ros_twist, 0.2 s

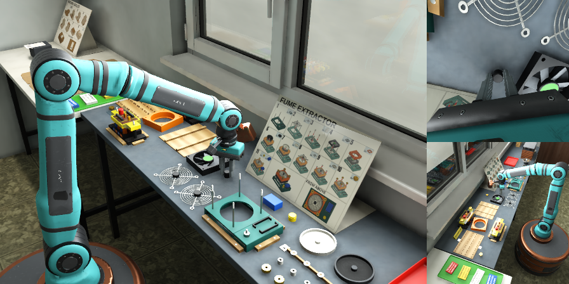R 636 41 20, 0 0 -100, -72 69 0, 23. Base. Camera 180 -1197 894, 27 83 -49, 95 -32 -2

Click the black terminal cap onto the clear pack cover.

twist: {linear: {x: 0.002, y: 0.005, z: -0.001}, angular: {x: 0.00, y: 0.00, z: -0.01}}
gripper: {position: 0.000}
cmd_vel: {linear: {x: 0.000, y: 0.000}, angular: {z: 0.00}}
